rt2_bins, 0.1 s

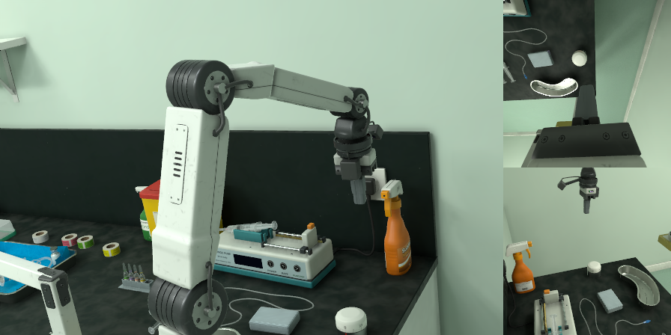R 524 -116 306, 6 0 -100, 6 -100 0, 0. Camera -563 -568 781, 80 50 -31, 48 -86 -14

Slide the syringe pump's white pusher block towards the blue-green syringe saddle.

0 141 140 124 127 125 129 255
